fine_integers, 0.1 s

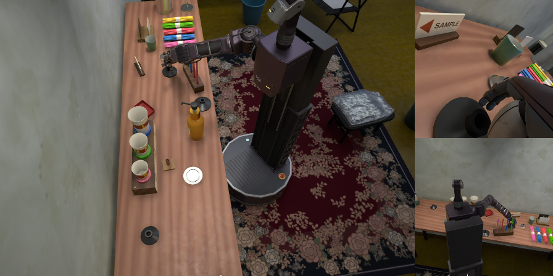R 256 -640 838, 0 0 -100, -12 -99 0, 52, tips 13 7 105, 20 70 105, 5 74 105, -8 34 56, -18 33 51. Base. Camera 842 574 2160, -31 -43 -85, -81 59 -1
25573,-63979,83775,31314,-1831,38,5207,1262,737,10456,1958,7040,10535,484,7368,10533,-844,3378,5600,-1809,3310,5051,0,0,0

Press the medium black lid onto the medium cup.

25571,-64004,83794,31313,-1833,45,4439,1262,1125,10456,1958,6540,10535,484,6868,10533,-849,3399,5606,-1766,3257,5074,1,5,0
